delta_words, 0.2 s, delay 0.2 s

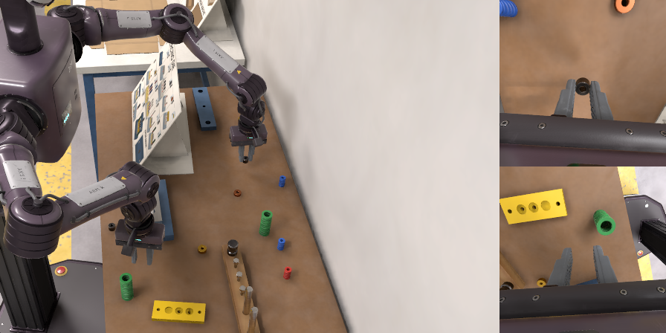R -166 1250 911, 0 100 0, -100 0 8, 28. L 102 1343 1400, 0 100 1, -98 0 -21, 19. Base. Camera 1401, 6 70 71, 100 -8 0

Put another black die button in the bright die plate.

R right 0 L left 44 up 8 near 101 tipaway 0 close 19 B500500500
